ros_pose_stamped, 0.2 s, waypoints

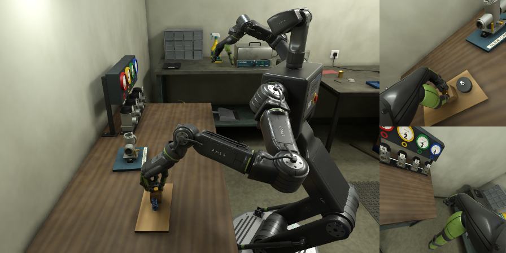R 436 -174 302, 0 0 -100, 100 0 0, 96, tips 15 -12 123, 21 106 124, 4 106 125, -13 107 122, -28 104 102. L 246 605 64, 0 -1 -100, -80 -60 0, 10, tips 16 -33 125, 24 -56 126, 6 -59 126, -10 -40 61, -21 -39 55. Base. Camera -254 1115 631, 52 -73 -44, -82 -57 -1
right_pose: {position: {x: 0.4359, y: -0.1738, z: 0.3017}, orientation: {x: -0.707, y: -0.707, z: 0.001, w: 0.001}}
right_gripper: {position: 0.0960}
right_thumb: {thumb_x: 0.0149, thumb_y: -0.0120, thumb_z: 0.1231}
right_index: {index_x: 0.0211, index_y: 0.1056, index_z: 0.1242}
right_middle: {middle_x: 0.0039, middle_y: 0.1063, middle_z: 0.1253}
right_ring: {ring_x: -0.0125, ring_y: 0.1067, ring_z: 0.1216}
right_little: {little_x: -0.0281, little_y: 0.1043, little_z: 0.1022}
left_pose: {position: {x: 0.2460, y: 0.6049, z: 0.0640}, orientation: {x: 0.894, y: -0.448, z: 0.001, w: 0.003}}
left_gripper: {position: 0.0096}
left_thumb: {thumb_x: 0.0156, thumb_y: -0.0330, thumb_z: 0.1247}
left_index: {index_x: 0.0237, index_y: -0.0564, index_z: 0.1258}
left_middle: {middle_x: 0.0059, middle_y: -0.0588, middle_z: 0.1260}
left_ring: {ring_x: -0.0097, ring_y: -0.0399, ring_z: 0.0605}
left_little: {little_x: -0.0212, little_y: -0.0395, little_z: 0.0550}
base: {forward: 0.0000, left: 0.0000, turn_left: 0.000}

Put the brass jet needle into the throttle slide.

right_pose: {position: {x: 0.4356, y: -0.1739, z: 0.3018}, orientation: {x: -0.707, y: -0.707, z: 0.000, w: 0.001}}
left_pose: {position: {x: 0.2461, y: 0.6046, z: 0.0826}, orientation: {x: 0.894, y: -0.448, z: 0.001, w: 0.003}}
left_gripper: {position: 0.0000}
left_thumb: {thumb_x: 0.0161, thumb_y: -0.0420, thumb_z: 0.1224}
left_index: {index_x: 0.0229, index_y: -0.0528, index_z: 0.1247}
left_middle: {middle_x: 0.0064, middle_y: -0.0534, middle_z: 0.1234}
left_ring: {ring_x: -0.0097, ring_y: -0.0400, ring_z: 0.0584}
left_little: {little_x: -0.0210, little_y: -0.0404, little_z: 0.0537}
base: {forward: 0.0000, left: -0.0001, turn_left: 0.000}
